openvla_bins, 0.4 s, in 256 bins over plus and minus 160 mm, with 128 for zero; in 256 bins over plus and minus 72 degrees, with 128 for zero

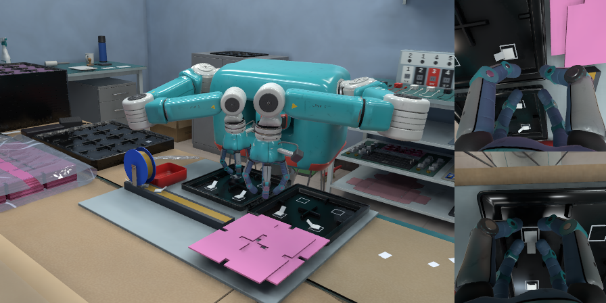R 32 54 1240, 7 91 40, 6 40 -91, 29, tips 0 -22 123, 22 0 124, 0 21 123, -21 0 123. L 90 89 976, -2 95 32, -5 31 -95, 36, tips 0 25 123, 25 0 123, 0 -25 123, -24 0 123. Base. Camera 1219, 2 -95 -31

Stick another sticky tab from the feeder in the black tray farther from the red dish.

117 87 102 126 128 129 141 128 111 128 145 128 128 128 146 128 110 128 128 128 128 128 128 128 128 74 128 128 128 128 128 128 128 128 128 128 128 128 128 128 128
